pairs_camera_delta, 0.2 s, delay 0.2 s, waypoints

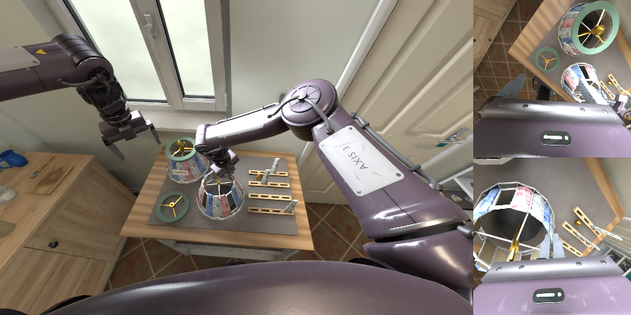R -27 68 720, 21 45 87, 72 -67 18, 4. L -332 -33 544, 0 63 78, 81 -45 37, 110. Base. Camera 805, 0 -62 -78

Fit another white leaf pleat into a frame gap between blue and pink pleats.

R: position x=+1 y=-1 z=+0 rotation rx=-0.4 ry=+0.3 rz=+0.0 grip=+16 | L: position x=+0 y=+0 z=+0 rotation rx=+0.0 ry=+0.5 rz=+0.6 | base forward=+0 left=+0 turn_left=+0.0
